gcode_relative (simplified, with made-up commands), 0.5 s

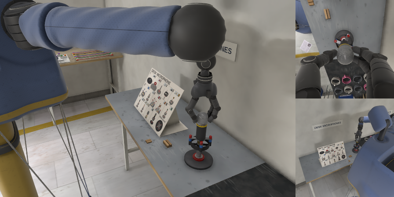R 638 -502 246, 2 -1 -100, 93 -37 2, 41, tips 0 -33 176, 15 31 178, -15 31 178. Base. Camera -54 -1106 797, 49 74 -45, 82 -57 -3

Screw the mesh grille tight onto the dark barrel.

G91 G1 X0.6 Y-0.9 Z0.0 A0.2 B-0.1 C48.9 S48.4
M100 (thumb) 0.0 -2.9 0.2
M100 (index) 0.0 3.9 0.2
M100 (middle) 0.0 3.5 0.1
